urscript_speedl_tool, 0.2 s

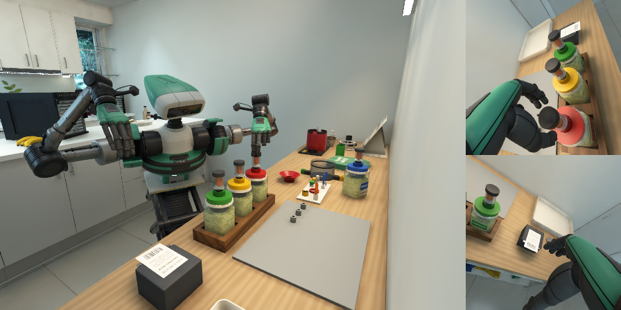R -335 172 699, 0 100 -1, 68 0 -73, 96, tips 15 -12 123, 21 106 124, 4 106 125, -13 107 122, -28 104 102. L 92 245 930, 0 100 -2, 10 2 99, 48, tips 15 -15 124, 24 -78 125, 6 -79 125, -10 -41 63, -21 -39 58. Base. Camera 491, 0 27 96, 100 1 0

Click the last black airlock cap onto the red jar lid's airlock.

speedl(in_tool([0.000, 0.000, 0.000, 0.00, 0.00, 0.00]), a=5) # right
rq_move(0) # right
set_thumb([0.000, 0.000, 0.000]) # right
set_index([0.000, 0.000, 0.000]) # right
set_middle([0.000, 0.000, 0.000]) # right
set_ring([0.000, 0.000, 0.000]) # right
set_little([0.000, 0.000, 0.000]) # right
speedl(in_tool([0.001, 0.014, -0.055, -0.02, 0.00, 0.00]), a=5) # left
rq_move(126) # left
set_thumb([0.000, 0.000, 0.000]) # left
set_index([0.000, 0.000, 0.000]) # left
set_middle([0.000, 0.000, 0.000]) # left
set_ring([0.000, 0.002, 0.006]) # left
set_little([0.000, 0.000, 0.000]) # left
set_base([0.000, 0.000, 0.00])
